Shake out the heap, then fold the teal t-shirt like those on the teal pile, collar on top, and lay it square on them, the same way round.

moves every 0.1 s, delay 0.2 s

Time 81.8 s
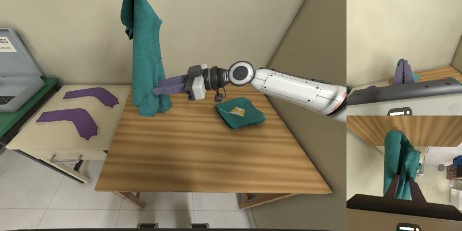C549 R484571345410535525473500404035e607548286 L480506352512530595599500488003e399500281 E500549

hold
R500500500500500500490
R500501500500500500490
R499501500500500500490
hold
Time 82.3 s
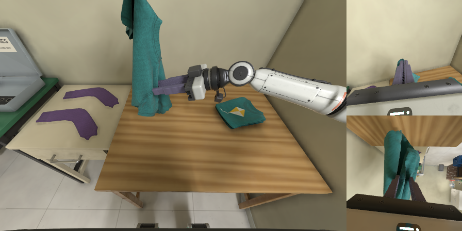C549 R484571345410535525473500404026e607548286 L480506352512530595599500488003e399500282 E500549

R499500501500500500492
hold
R499500500500500500490
R498501500500500500490
R498501500500500500492
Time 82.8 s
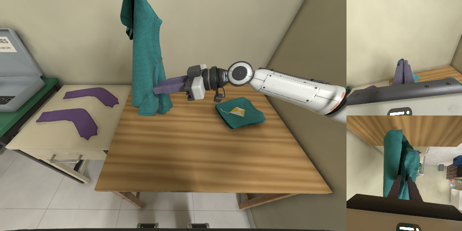C549 R483572346410535525473500404014e606548286 L480506352512530595599500488003e399500281 E500549

R499501501500500500493
R499500501500500500495
hold
hold
hold
